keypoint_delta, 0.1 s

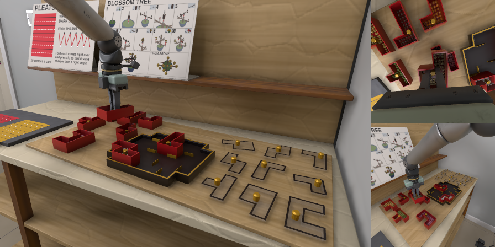R -242 237 820, 0 100 0, 71 0 -70, 12. Base. Camera 346, 0 33 94, 100 -1 0

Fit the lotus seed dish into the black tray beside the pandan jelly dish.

R552490471513500494489500505
